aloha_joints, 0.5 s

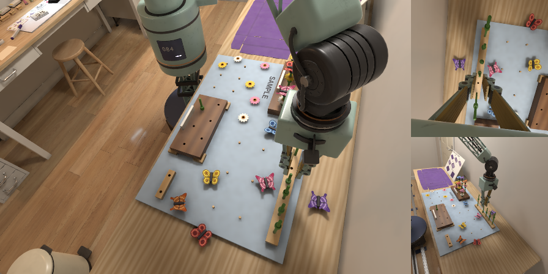R joints -31 52 77 0 51 50, 831 476 956, 0 0 -100, -33 -94 0, 20. Torso joints 158. Base. Camera 1092 349 1531, -53 -17 -83, -7 99 -15
[-0.536, 0.900, 1.350, 0.001, 0.891, 0.876, 0.11, 0.158, 0.000, 0.000, 0.000]

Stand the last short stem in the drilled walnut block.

[-0.535, 0.921, 1.359, 0.001, 0.860, 0.875, 0.11, 0.158, 0.000, 0.000, 0.000]
